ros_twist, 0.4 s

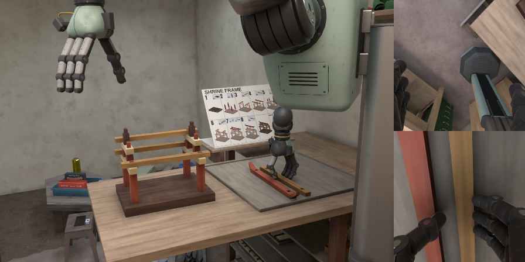R 247 -449 37, -1 0 -100, -64 -77 0, 33, tips 0 -26 145, 23 25 147, 0 25 147, -23 25 146. L 429 315 485, 0 0 -100, 0 -100 0, 126, tips 0 76 145, 23 -74 147, 0 -74 147, -23 -74 147. Base. Camera -117 880 559, 47 -85 -24, -88 -48 -3

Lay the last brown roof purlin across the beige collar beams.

right_twist: {linear: {x: -0.010, y: -0.013, z: -0.008}, angular: {x: 0.00, y: 0.00, z: 0.00}}
right_gripper: {position: 0.034}
right_thumb: {thumb_x: 0.000, thumb_y: 0.000, thumb_z: 0.000}
right_index: {index_x: 0.000, index_y: 0.000, index_z: 0.000}
right_middle: {middle_x: 0.000, middle_y: 0.000, middle_z: 0.000}
right_ring: {ring_x: 0.000, ring_y: 0.000, ring_z: 0.000}
left_twist: {linear: {x: 0.000, y: 0.000, z: 0.000}, angular: {x: 0.00, y: 0.00, z: 0.00}}
left_gripper: {position: 0.126}
left_thumb: {thumb_x: 0.000, thumb_y: 0.000, thumb_z: 0.000}
left_index: {index_x: 0.000, index_y: 0.000, index_z: 0.000}
left_middle: {middle_x: 0.000, middle_y: 0.000, middle_z: 0.000}
left_ring: {ring_x: 0.000, ring_y: 0.000, ring_z: 0.000}
cmd_vel: {linear: {x: 0.000, y: 0.000}, angular: {z: 0.000}}
